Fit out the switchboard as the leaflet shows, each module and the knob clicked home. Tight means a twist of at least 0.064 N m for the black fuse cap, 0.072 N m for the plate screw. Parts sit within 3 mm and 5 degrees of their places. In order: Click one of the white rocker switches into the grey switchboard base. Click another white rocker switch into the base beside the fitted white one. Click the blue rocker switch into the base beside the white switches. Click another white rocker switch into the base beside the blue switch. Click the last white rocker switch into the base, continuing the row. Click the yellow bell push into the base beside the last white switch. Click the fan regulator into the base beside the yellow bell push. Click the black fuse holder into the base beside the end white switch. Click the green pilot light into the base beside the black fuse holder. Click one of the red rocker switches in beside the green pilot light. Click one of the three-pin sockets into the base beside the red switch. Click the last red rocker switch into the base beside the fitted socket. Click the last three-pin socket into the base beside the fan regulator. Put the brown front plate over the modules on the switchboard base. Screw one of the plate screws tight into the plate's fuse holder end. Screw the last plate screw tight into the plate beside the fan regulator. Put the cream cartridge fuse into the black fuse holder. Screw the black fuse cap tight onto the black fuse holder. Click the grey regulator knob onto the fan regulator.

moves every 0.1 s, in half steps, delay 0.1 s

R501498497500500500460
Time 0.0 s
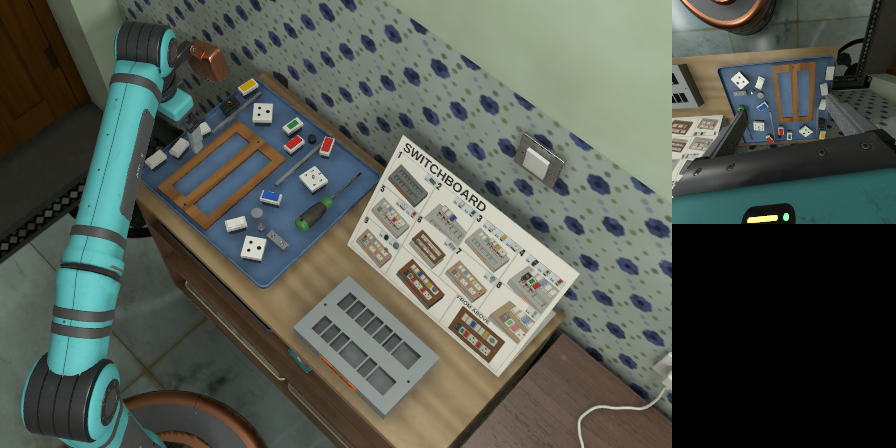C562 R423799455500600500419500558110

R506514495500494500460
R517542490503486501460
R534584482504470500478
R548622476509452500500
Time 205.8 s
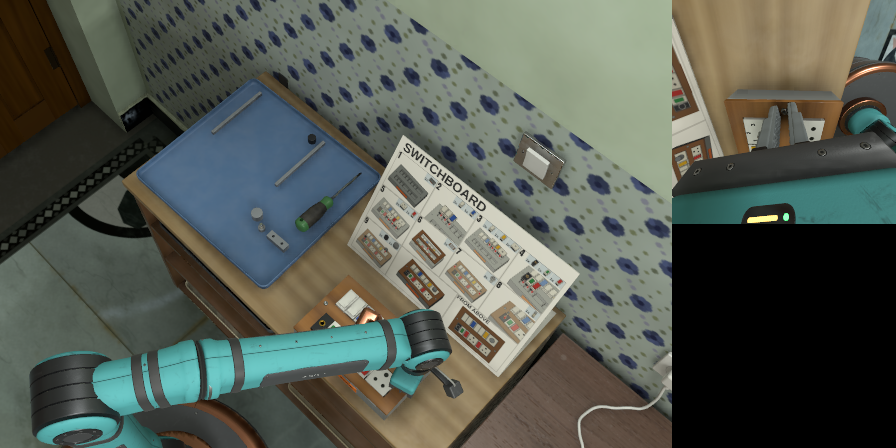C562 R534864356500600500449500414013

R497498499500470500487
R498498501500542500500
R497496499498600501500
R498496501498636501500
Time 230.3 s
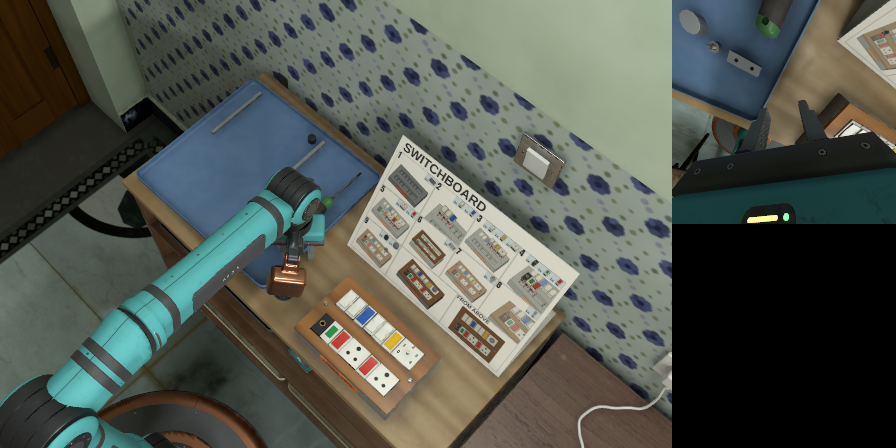C562 R477856423501600499600499503040

R394530618501448502500
R424546584501464502500
R453550550503476501500
R478540523
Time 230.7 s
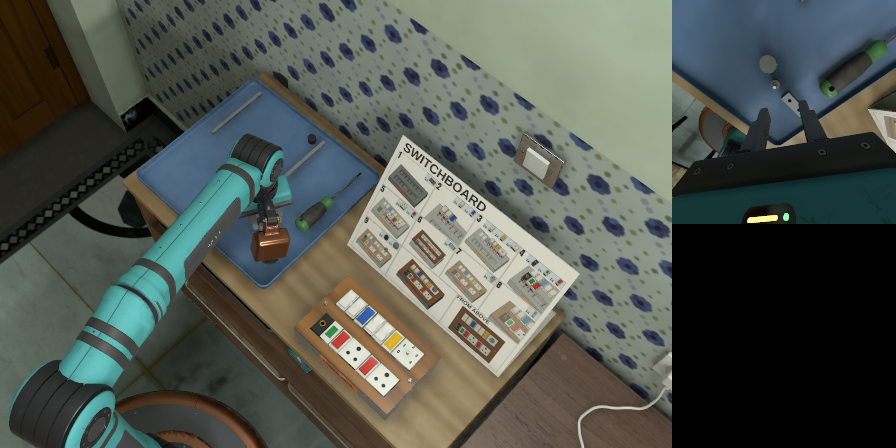C562 R461860442501600499595500531040

hold
hold
hold
hold
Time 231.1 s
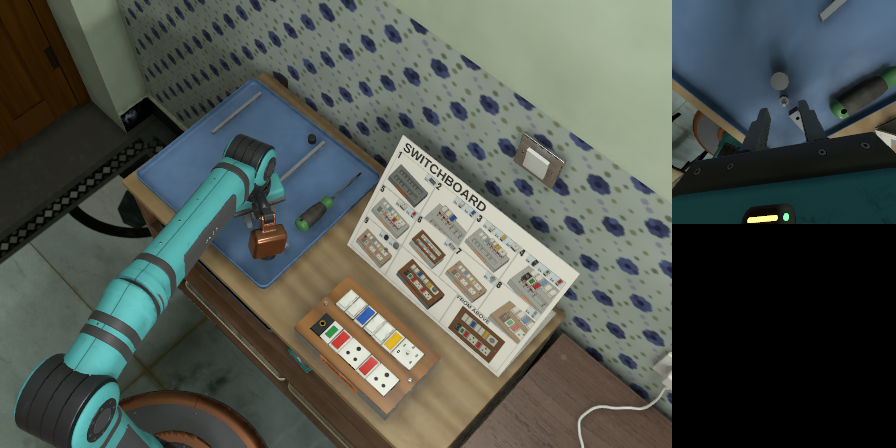C562 R459865445500600500593500537040

R501510497500500500486
R501520497
R501528497
R499528498
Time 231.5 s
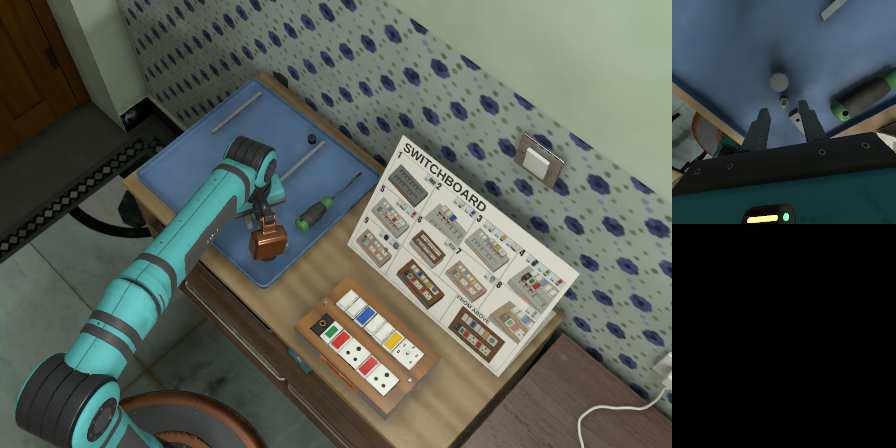C562 R459867445500600500593500537040

hold
R499510498
hold
hold
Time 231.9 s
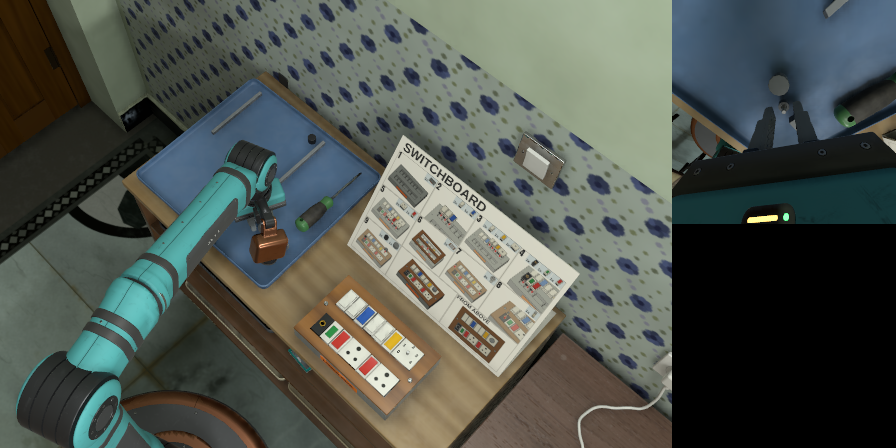C562 R459870445500600500593500537026

hold
hold
hold
R499498498500500500474
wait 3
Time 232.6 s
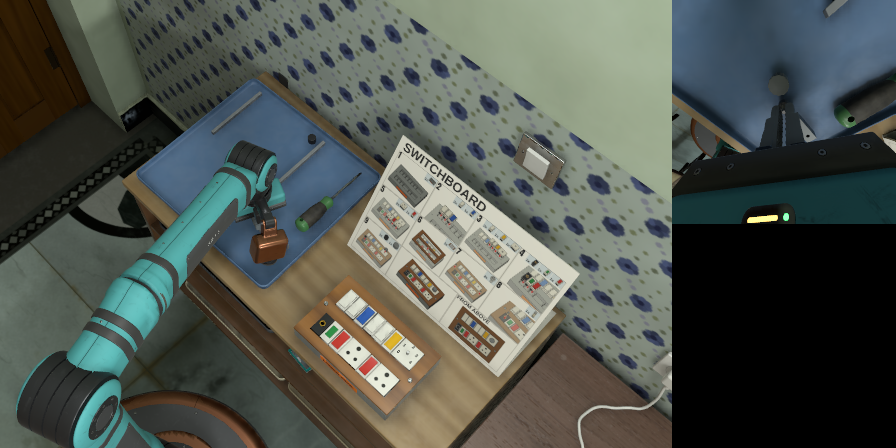C562 R459870445500600500593500537006

R499480498
R501450497
R509414481
R525382453
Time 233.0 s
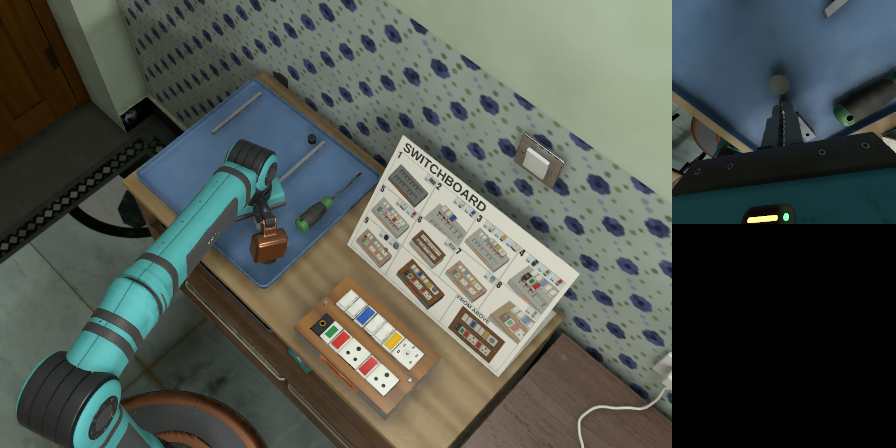C562 R459868445500600500593500537005

R546384415
R569410378
R583446351
R593474334
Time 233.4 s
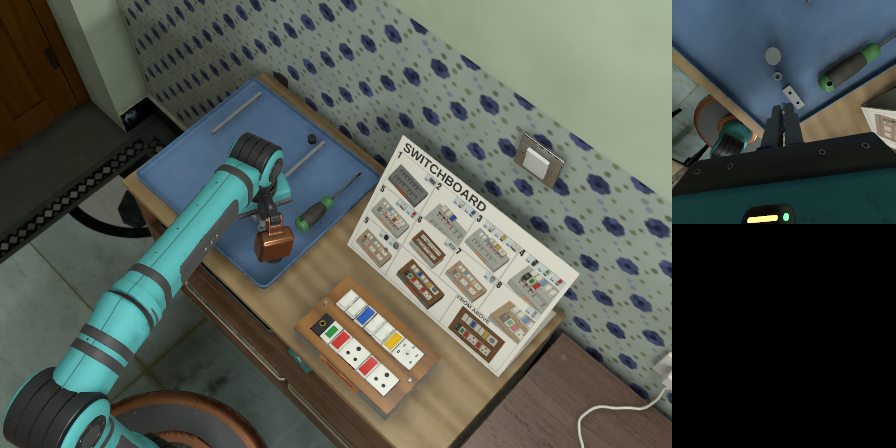C562 R463854438500600500593500537005

R596490326
R597496323
R595502328
R590502337
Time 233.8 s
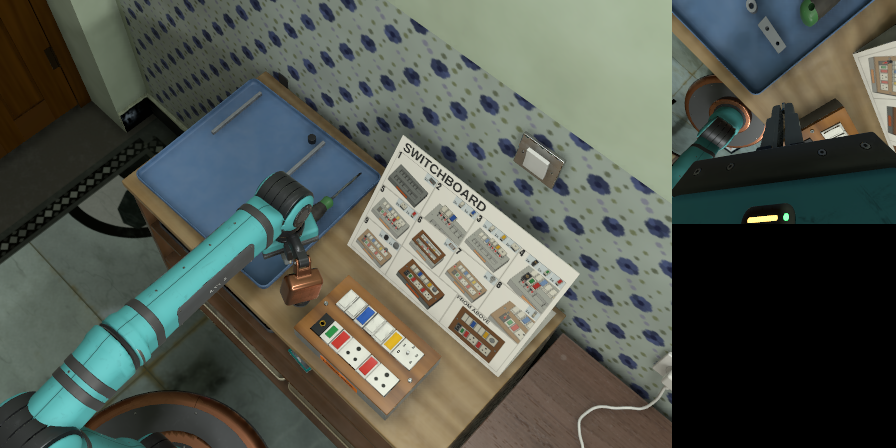C562 R478849411499600501593500537005

R576512364
R555524400
R534530436
hold
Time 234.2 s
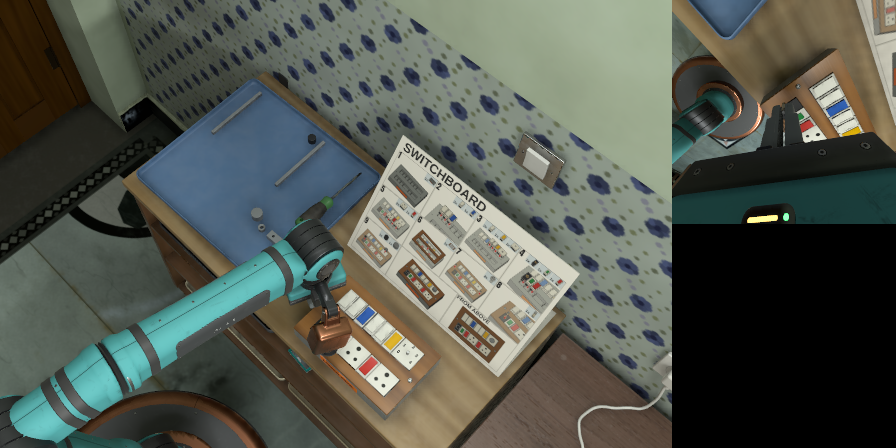C562 R489850391499600501593500537005

hold
hold
hold
R499500498
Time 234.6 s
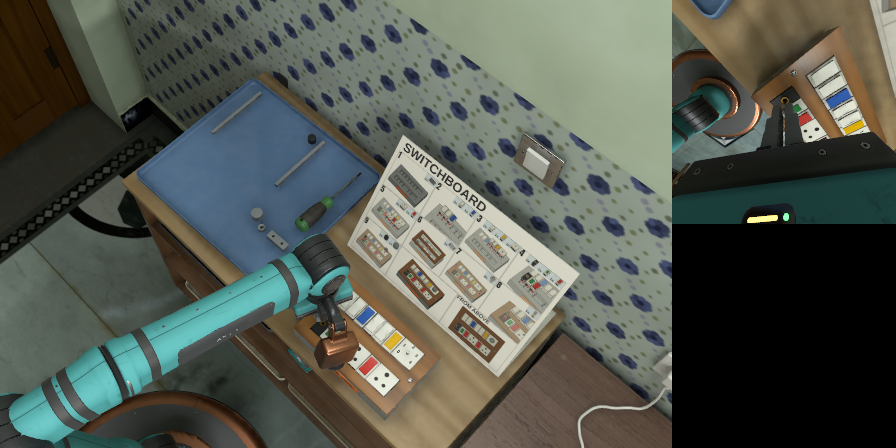C562 R492854385500600500593500537005

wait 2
R501512497
R502524499
R502528499
R502526499
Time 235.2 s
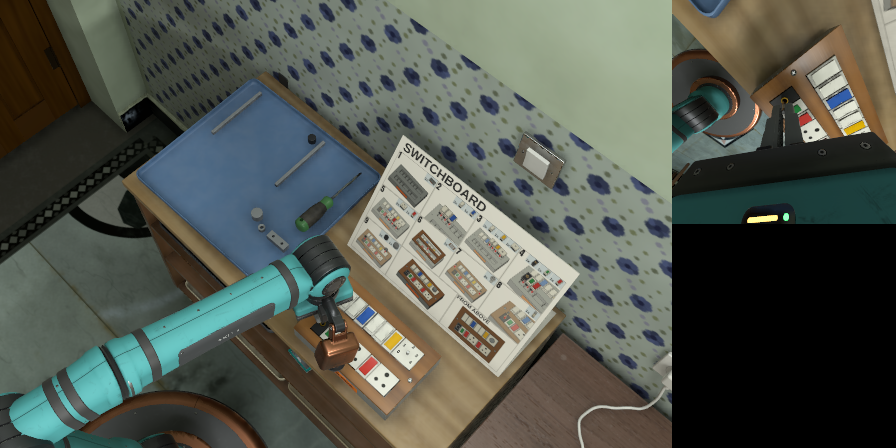C562 R492855385500600500593500537005

R499522498
R499520498
hold
hold
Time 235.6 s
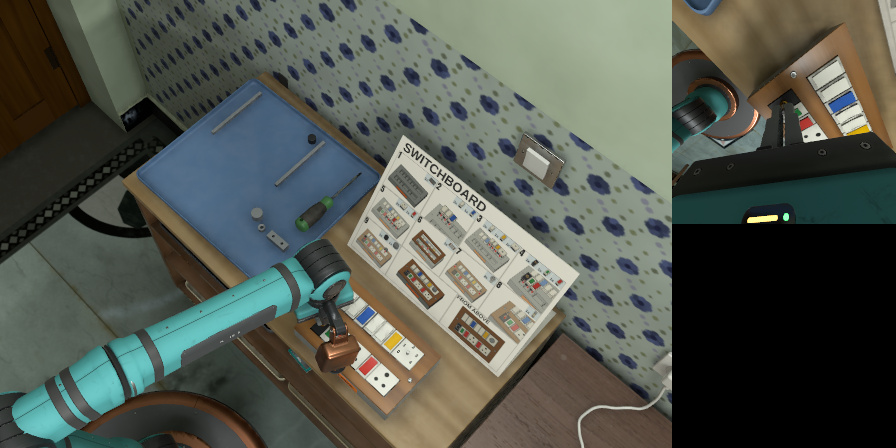C562 R492858385500600500593500537005

hold
R499518498
R499526498
R499532498
R499536498
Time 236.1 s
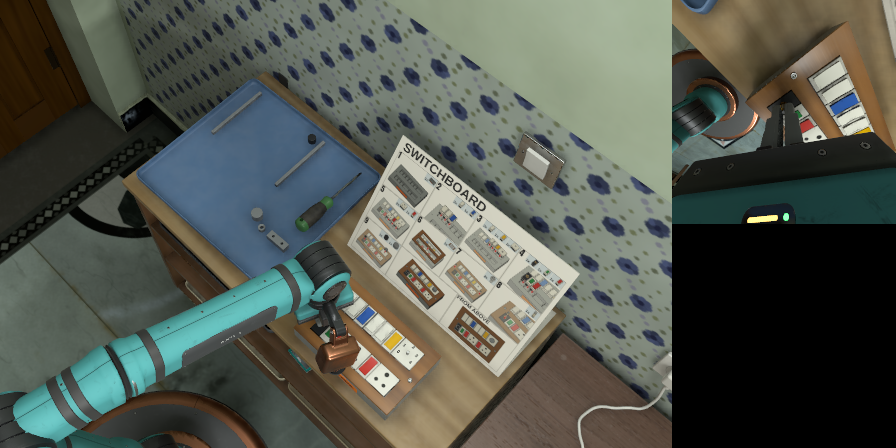C562 R492859385500600500593500537005

hold
R497522499500500500510
R497506499500500500508
R495498498
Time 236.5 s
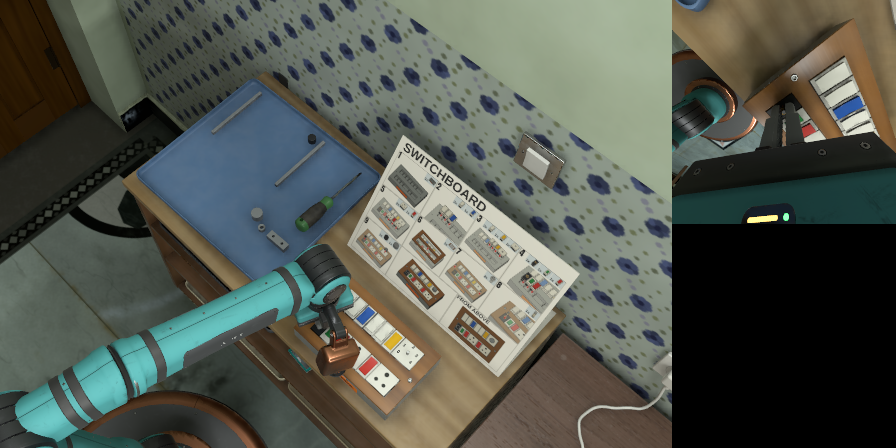C562 R493862385501600500593499537013

R497486497
R497476497
R497474499
hold
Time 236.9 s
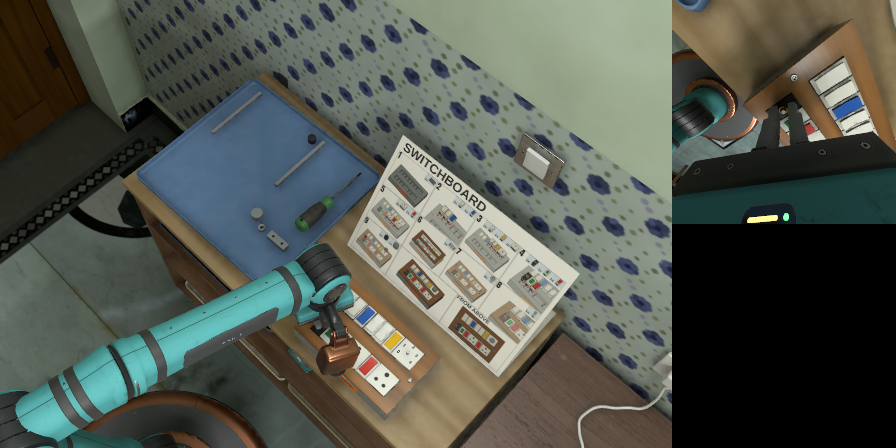C562 R492862385500600500593500537013

hold
hold
hold
R499498498500500500487
hold
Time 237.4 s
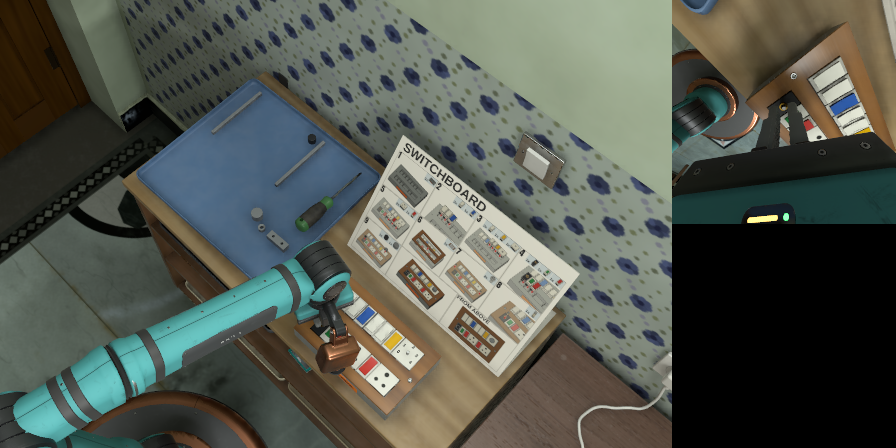C562 R492859385500600500593500537013

hold
hold
R497504499
R497514499
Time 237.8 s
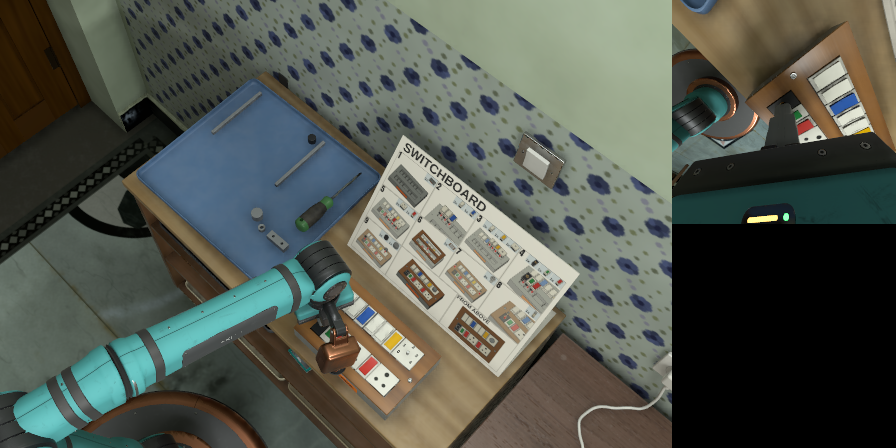C562 R492859385500600500593500537000

R497524499
R499532498
R499528498
hold
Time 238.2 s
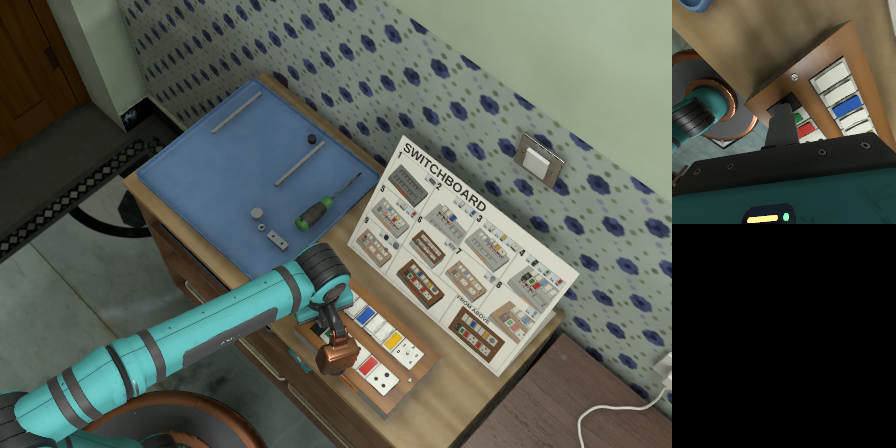C562 R492861385500600500593500537000

R499516498
R499506498
R499502498
R499500498
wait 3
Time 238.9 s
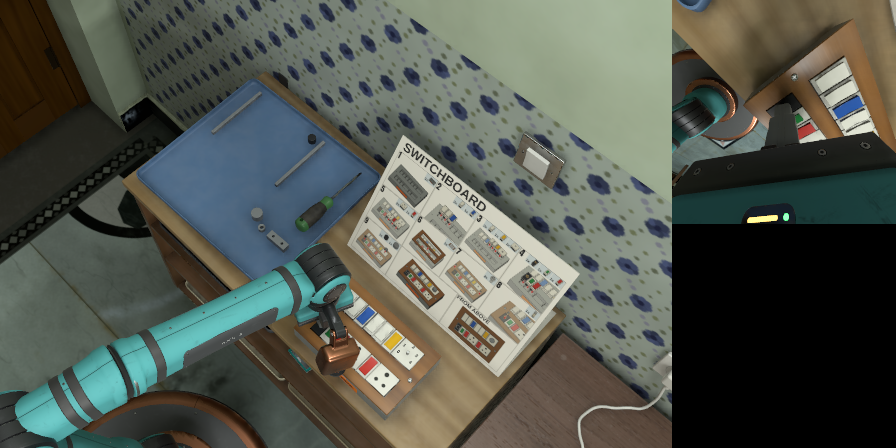C562 R492862385500600500593500537000

R495480509500494500500
R493462523500482500500
R484458556500446500500
R474466582500410500540
R472482592500390500500
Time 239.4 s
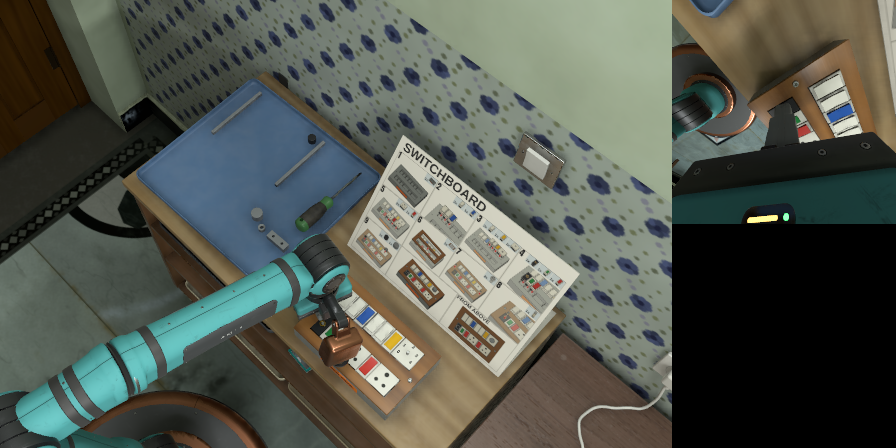C562 R491858389500600500587500548000

R472492588500386500500
R474496582502384499500
R475498580503378501500
R475498584503368501500
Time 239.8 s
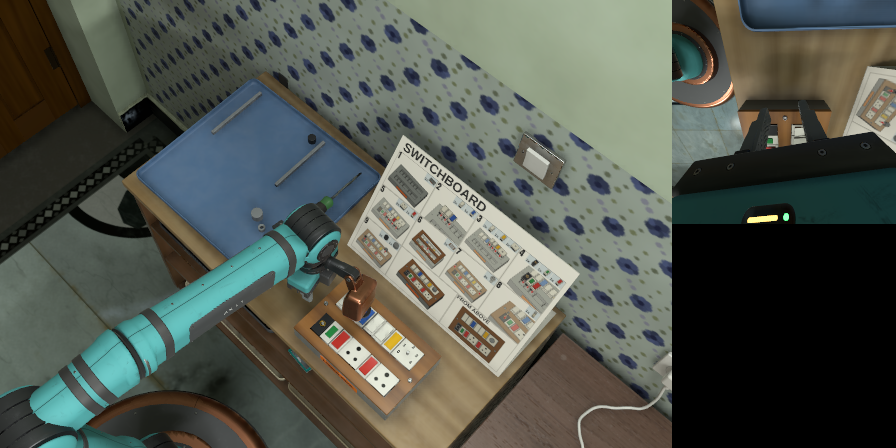C562 R488856403500600499545500589040

R476498586501360502500
R479498587500354500500
R479498587502352499500
R480498584502350499500
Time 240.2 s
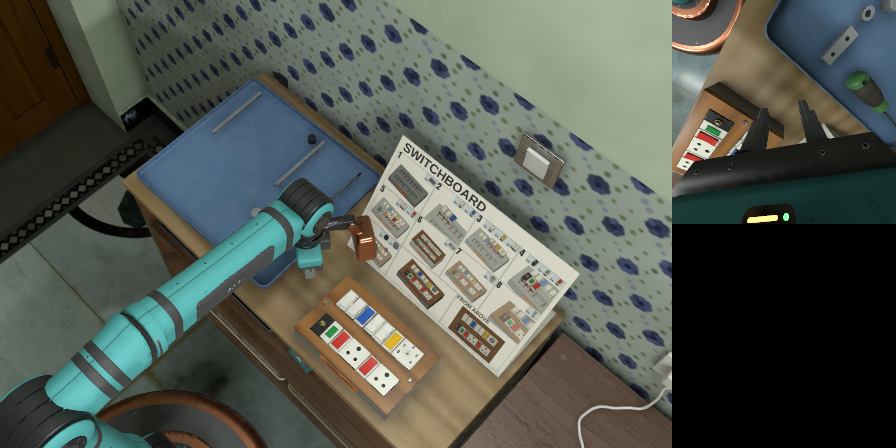C562 R485856414500600499485501599040

R480498586503350501500
R481498588501350502500
R484498589501350502500
R486498593500350500500
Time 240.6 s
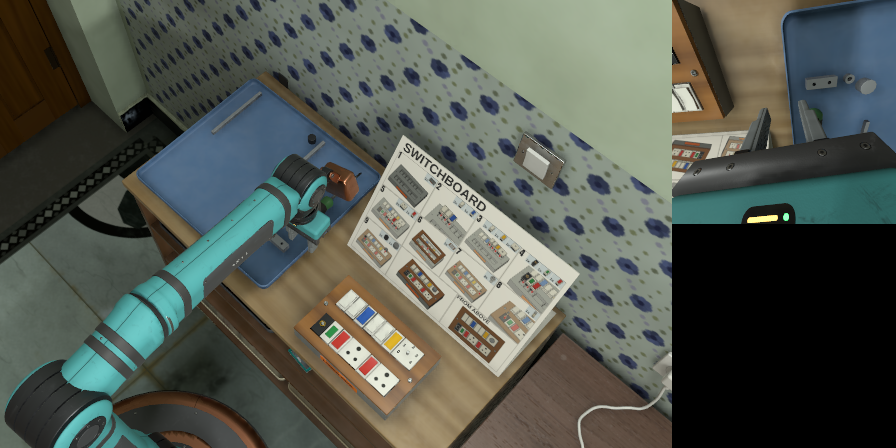C562 R482856429500600500415500552040

R487498596502350499500
R489498604502350499500
R490498612501354502500
R492498631501374502500
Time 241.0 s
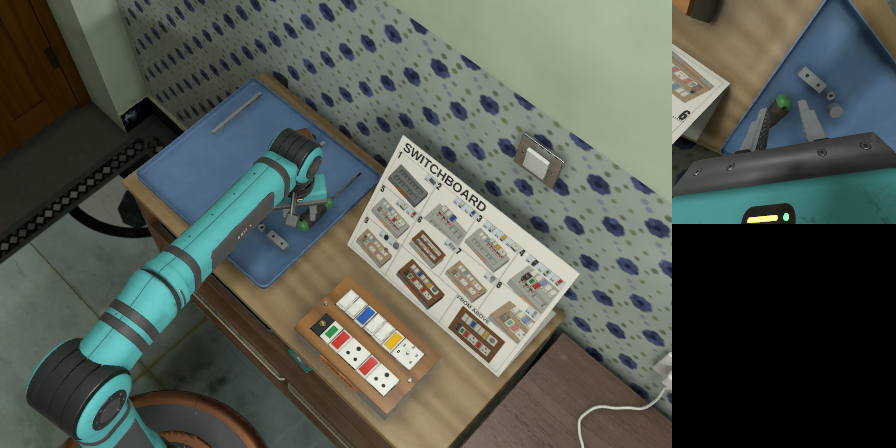C562 R480856443501600500403501477040

R498498648501400502500
R505498667501436502500
R512500678
R518500681
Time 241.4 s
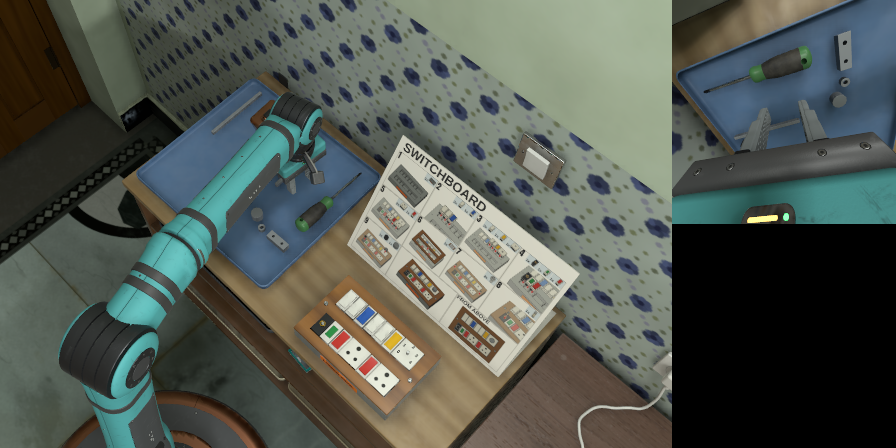C562 R480856462500600500425500434040

R522504681
R521518669
R519536646502500499500
R512552602
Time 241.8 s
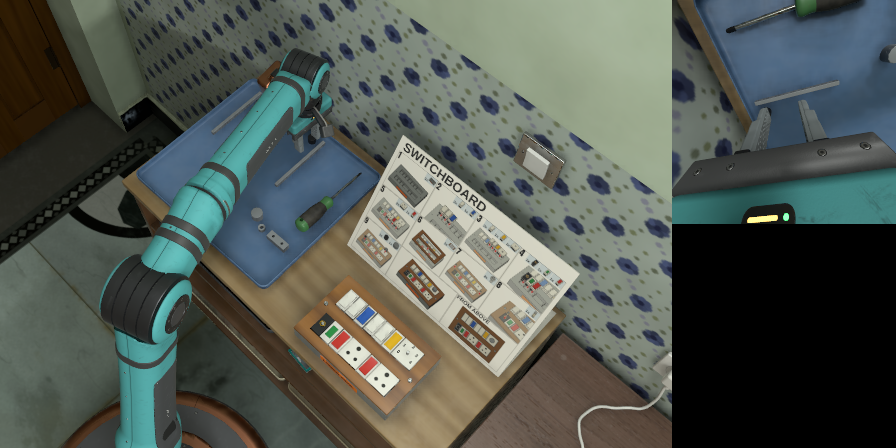C562 R484858492500600499429499430040

R508556560
R504542527
R502524508
hold
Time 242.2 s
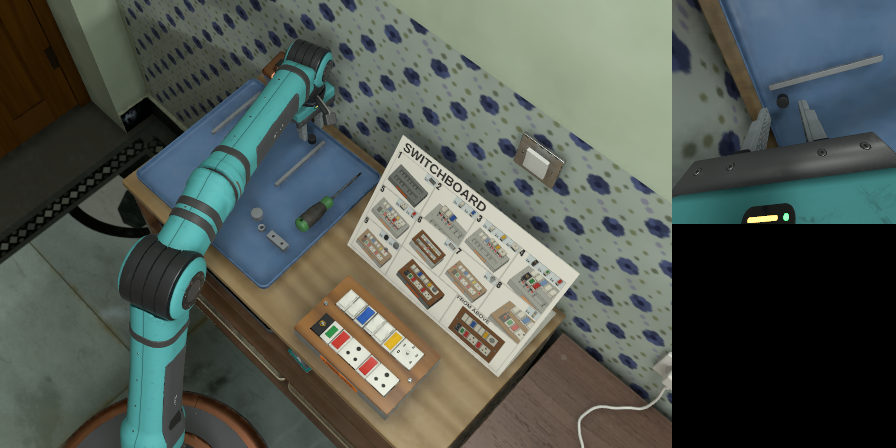C562 R485865503500600500429500430040

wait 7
R501496497
hold
hold
R501512497500500500492
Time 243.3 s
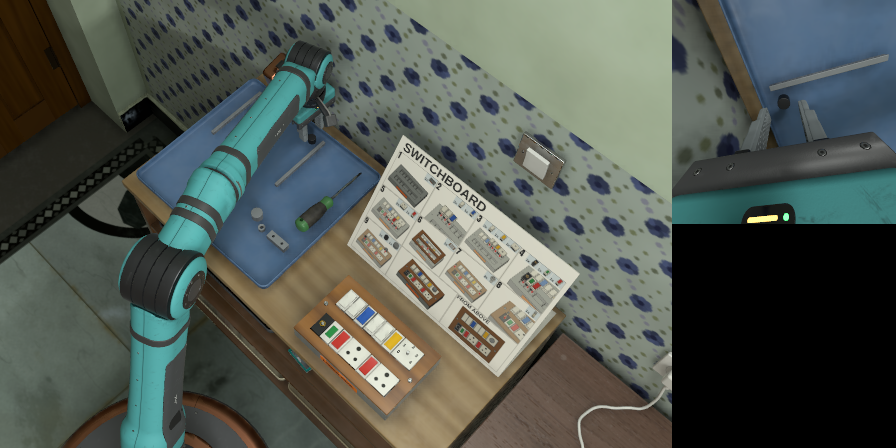C562 R486866503500600500429500430040

R500526496
R500534496
R501530497
R499522498
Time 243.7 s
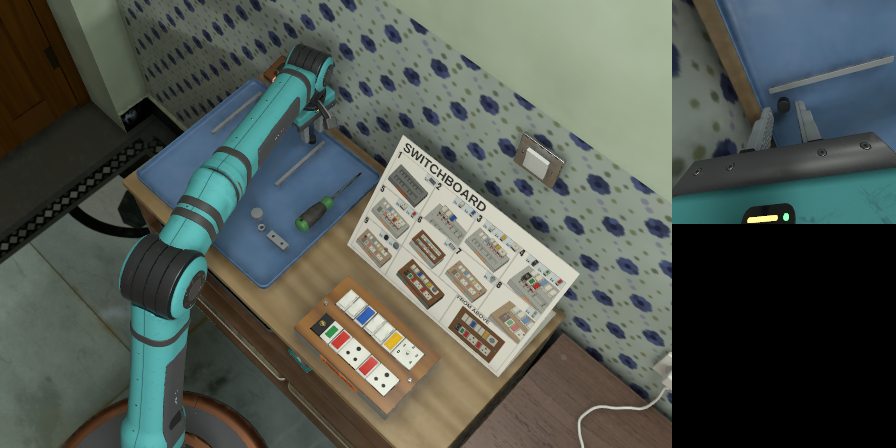C562 R486869503500600500429500430032

R499516498
hold
R499502498500500500468
hold
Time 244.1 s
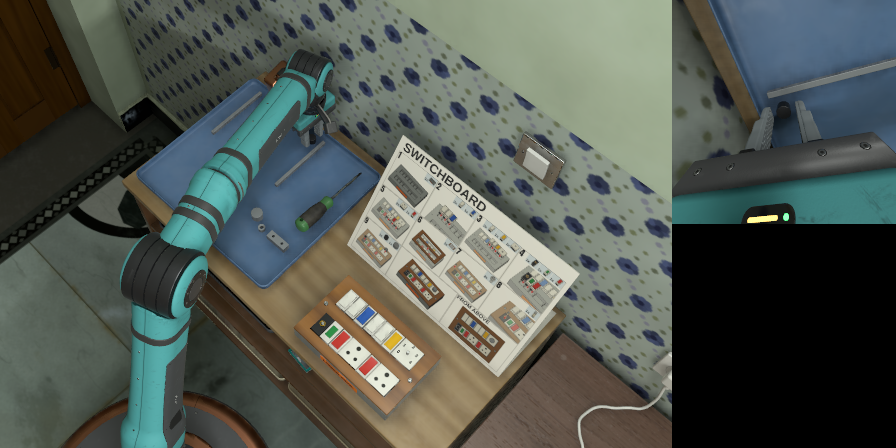C562 R486873503500600500429500430032

hold
hold
R501492497
R501468497
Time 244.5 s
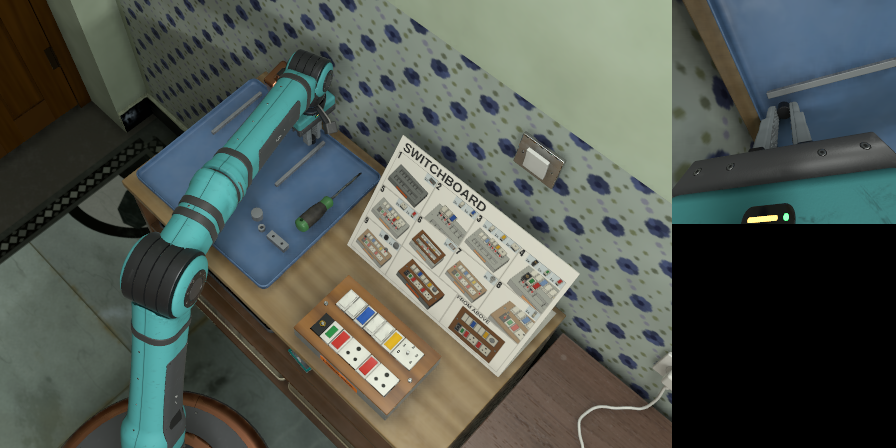C562 R486873503500600500429500430017

R501438493500498500500
R502402471500488500500
R504382441500478500500
R508394397500468500500
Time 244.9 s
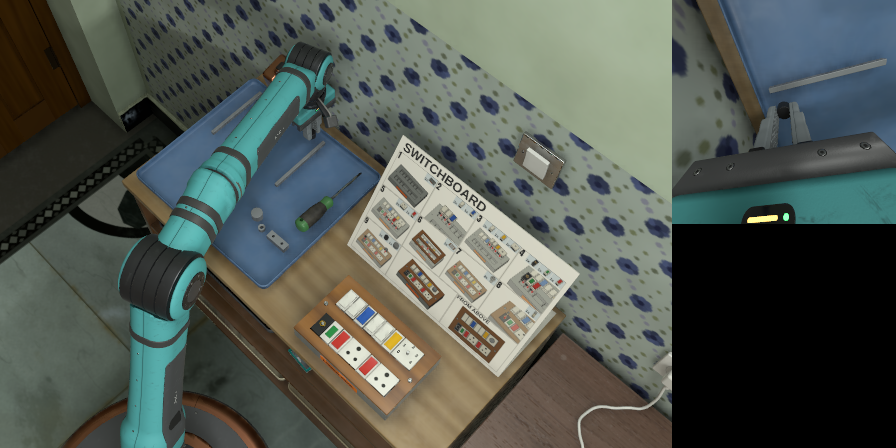C562 R486864501500600500431500428017

R510422359500462500500
R512456331500456500500
R511478319500452500500
R513490313500448500500
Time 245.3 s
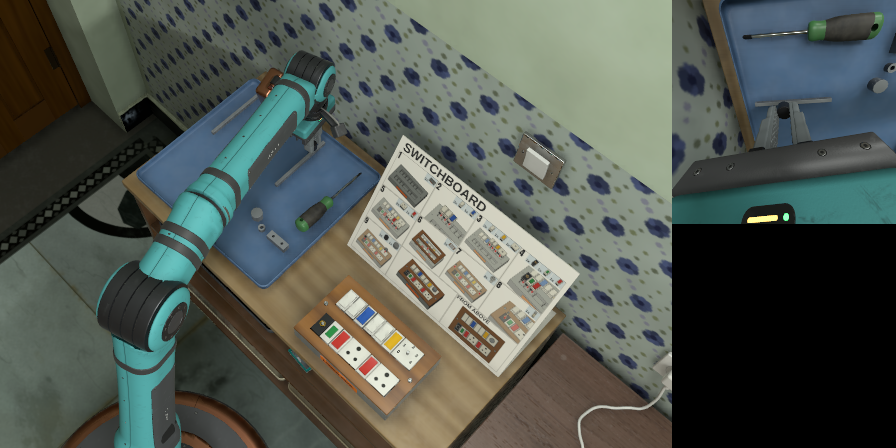C562 R487853482500600500446500416017

R513496313498446501500
R512498312498444501500
R512500312497444499500
R512500312497444499500
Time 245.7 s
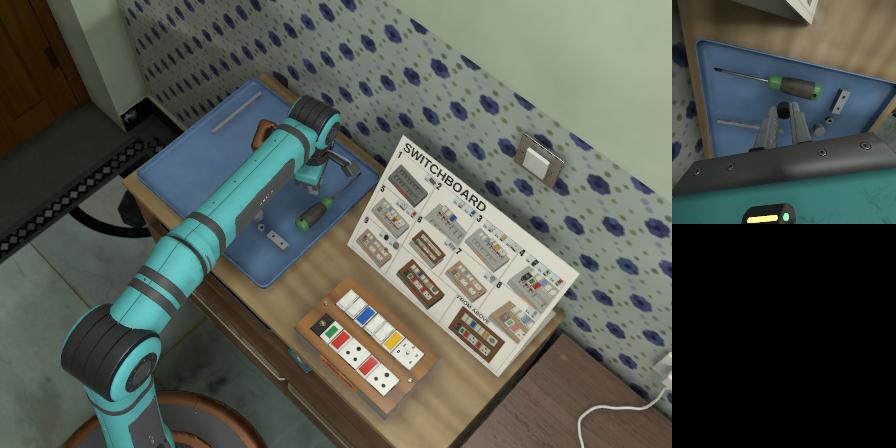C562 R489852454500600501472500404017

R512498312499444498500
R513498313498446501500
R511498314498446501500
R510498312497450499500
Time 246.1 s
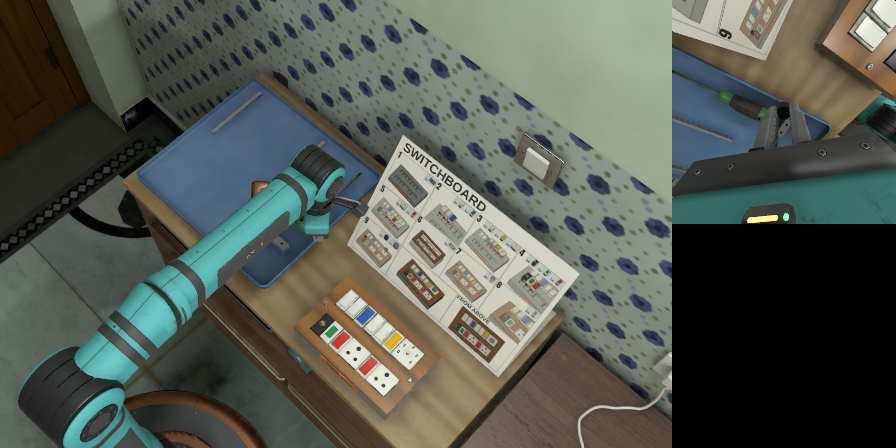C562 R490852430500600501497501400017

R511500314497452499500
R511502323499458498500
R509506339499464498500
R507516373497474499500
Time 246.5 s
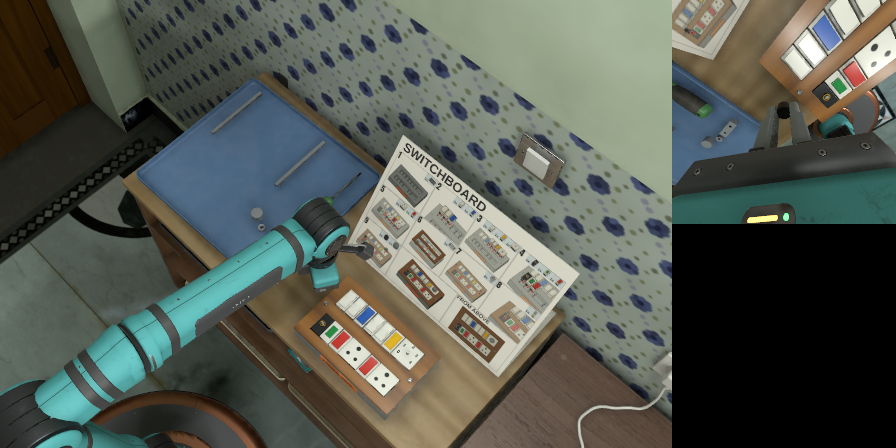C562 R492852402500600501523501403017

R506522409497482499500
R503520446
hold
hold
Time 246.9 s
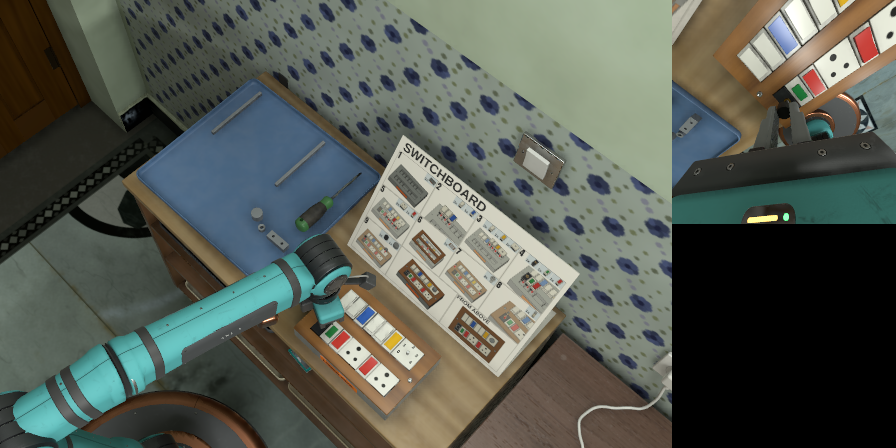C562 R493856386500600500534500406017

hold
hold
R499512498
R499526498
R499530498
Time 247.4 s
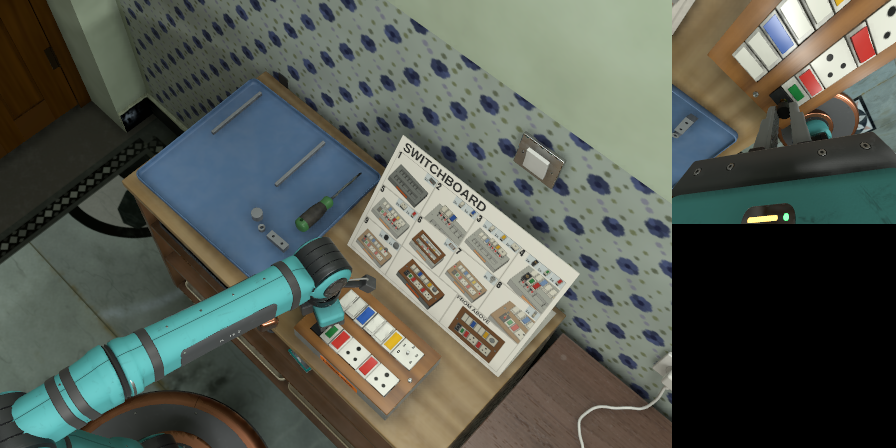C562 R493856385500600500535500406017

R499526498
hold
R497506499500506500500
R499504498500546500500
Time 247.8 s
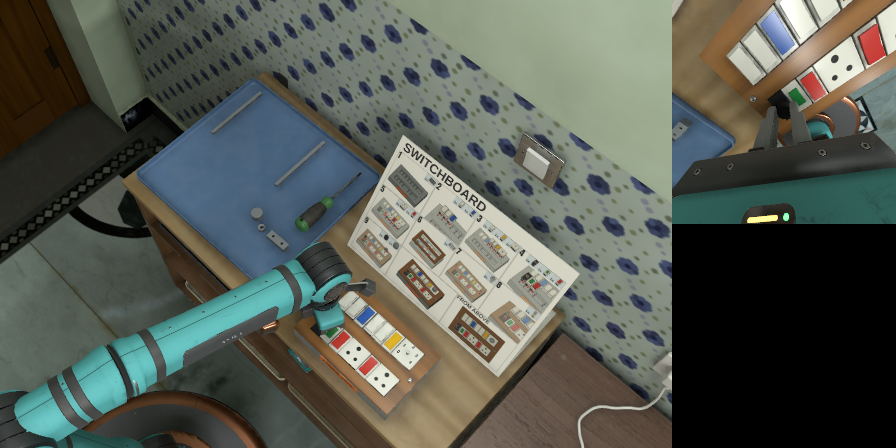C562 R493860385500600500535500406017

R499504498500590500500
R499504498500630500500
R499504498500650500500
R499504498502658499500
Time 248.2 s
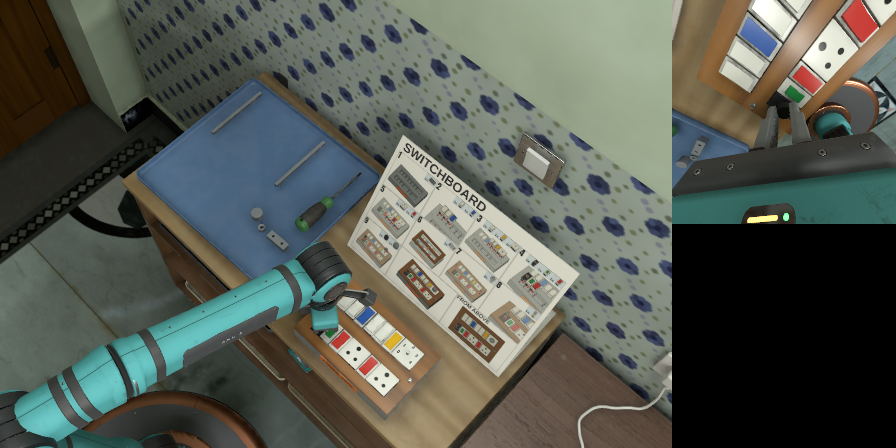C562 R493860385500600500511500401017

R499504498502662499500
R499504498501662497500
R500504500501664497500
R500504500501662497500
